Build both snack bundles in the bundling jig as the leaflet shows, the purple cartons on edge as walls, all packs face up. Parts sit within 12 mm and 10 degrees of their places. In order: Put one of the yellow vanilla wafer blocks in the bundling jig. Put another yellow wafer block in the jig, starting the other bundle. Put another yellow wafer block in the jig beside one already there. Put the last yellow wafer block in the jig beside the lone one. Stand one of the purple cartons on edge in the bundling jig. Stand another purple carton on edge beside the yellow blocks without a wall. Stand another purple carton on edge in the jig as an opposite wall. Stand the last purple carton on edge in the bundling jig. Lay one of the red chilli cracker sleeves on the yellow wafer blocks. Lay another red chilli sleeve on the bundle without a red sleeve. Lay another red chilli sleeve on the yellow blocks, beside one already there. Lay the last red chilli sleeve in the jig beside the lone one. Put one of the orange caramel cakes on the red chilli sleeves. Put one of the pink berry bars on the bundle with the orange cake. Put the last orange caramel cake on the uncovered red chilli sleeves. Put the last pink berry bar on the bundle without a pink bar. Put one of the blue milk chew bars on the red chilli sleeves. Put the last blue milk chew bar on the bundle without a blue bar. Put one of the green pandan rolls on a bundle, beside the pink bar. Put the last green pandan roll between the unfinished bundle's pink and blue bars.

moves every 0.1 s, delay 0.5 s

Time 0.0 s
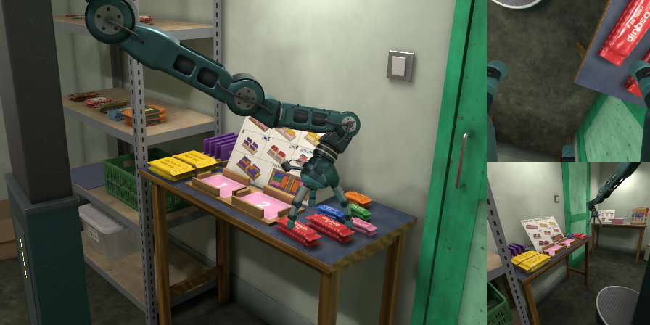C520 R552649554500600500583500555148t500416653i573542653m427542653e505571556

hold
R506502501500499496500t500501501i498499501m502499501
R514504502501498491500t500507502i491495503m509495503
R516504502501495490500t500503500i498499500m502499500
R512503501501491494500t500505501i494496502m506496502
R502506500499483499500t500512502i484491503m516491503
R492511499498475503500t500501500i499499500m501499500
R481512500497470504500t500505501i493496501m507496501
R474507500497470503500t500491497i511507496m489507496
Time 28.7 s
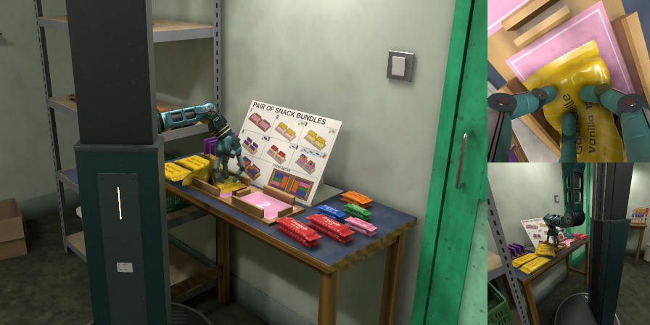C520 R490674679500600501404500529034t500475652i521512653m478513652e415612654

R504500491i502501500
R503500494
R502500497499500500500m500500501
hold
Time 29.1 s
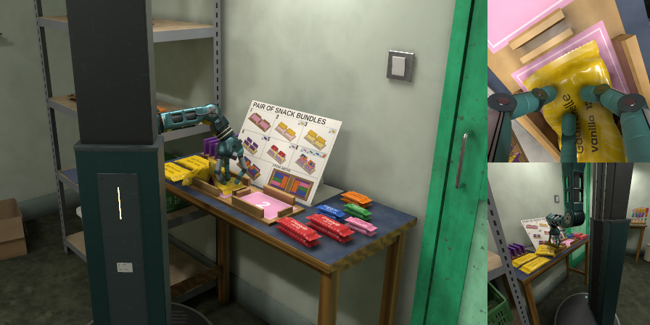C520 R492674675500600501404500529033t500475652i521512652m478513652e414612654

hold
hold
hold
Rm500500499
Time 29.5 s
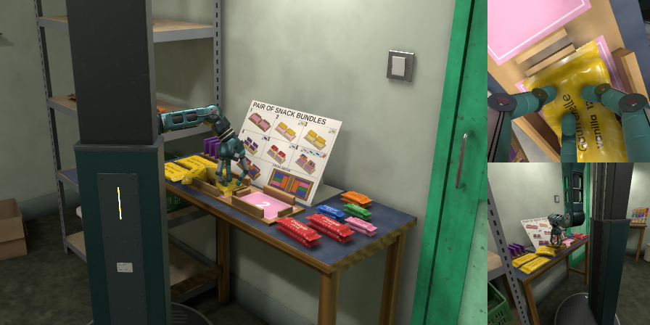C520 R493674672500600500404500529034t500475652i522513652m478513653e415612654

hold
hold
hold
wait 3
Ri499500500m501499500
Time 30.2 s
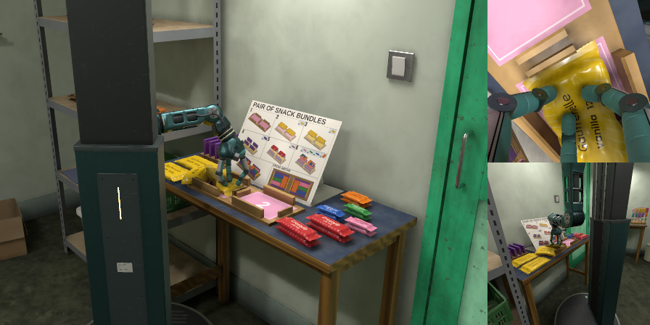C520 R493674672500600500404500529035t500475652i522513652m478513652e415612654

hold
hold
hold
R499494501t500494500i504502500m497502500
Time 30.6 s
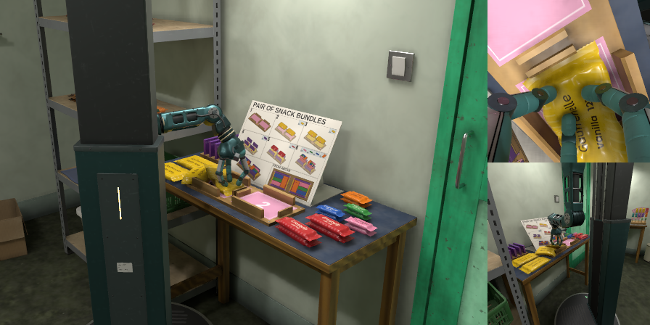C520 R493674672500600500404500529034t500475652i522513652m478513652e415612654

R499488501t500487500i510506501m490506500
R499484501t500483500i514508500m485508500
R499484501t500484500i515509500m484509500
R497484505t500484500i515509500m484509500
R495485509t500484500i516509500m485509500
R494486512t500483500i516509500m484509500
R494486511t500483500i516509500m484509500
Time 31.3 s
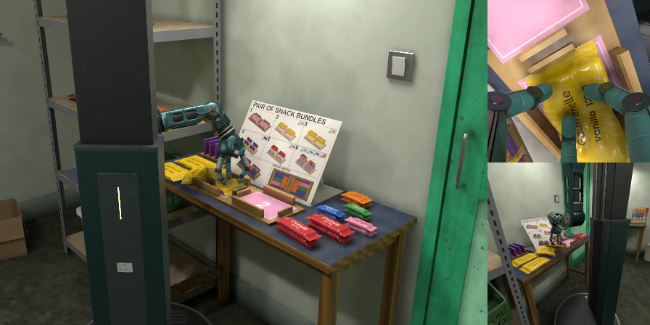C520 R493671673500600500404500529049t500466653i528516653m473516653e415612654

R495485512t500486500i516509500m484509500
R495485512t500489499i512507499m488507499
R494486511t500492499
R494487510t500495500
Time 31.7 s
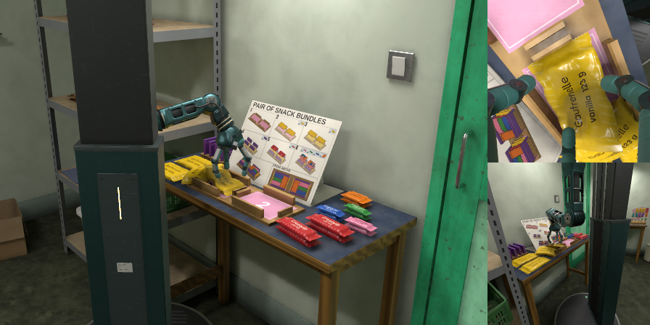C520 R491664676500600500404500529097t500443653i549528653m451528653e414612653

R497492507
R499497503
hold
hold
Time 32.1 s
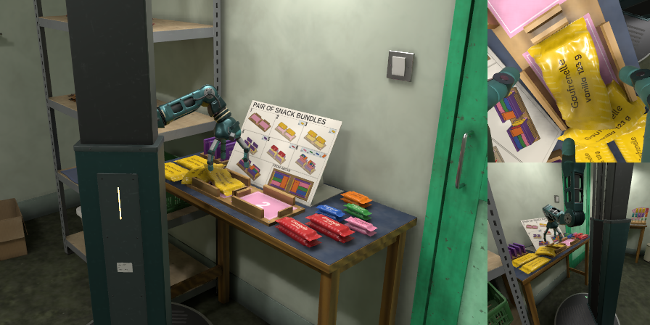C520 R489658680500600500404500529131t500427652i564537653m436537653e415612654

hold
R494501505500493499500t500498500i502501500m498501500
R487503511500483499500t500493500i507504500m493504500
R479505518501472498500t500493500i507504500m493504500
R473507522501465497500t500494500
R470507525501462496500
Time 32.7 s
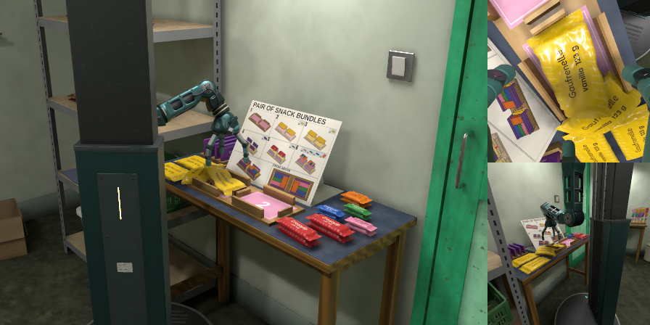C520 R488656682500600500404500529134t500424653i565538652m435538652e416612654

R471507524501463497500t500499500
R477506520501470497500
R484504514501478498500
R492502508501488499500
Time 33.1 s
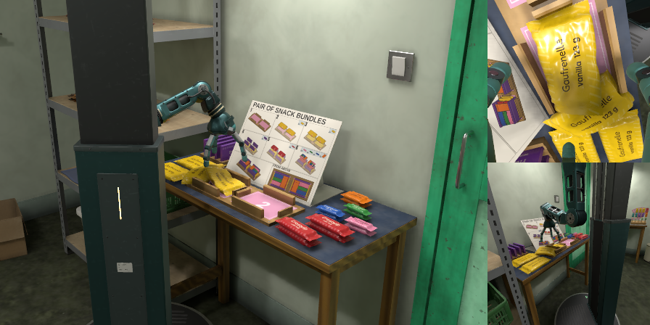C520 R482657688502600500400502501148t500417653i572542652m428542652e409612649

R497501503
hold
hold
Rt500496498m497502499
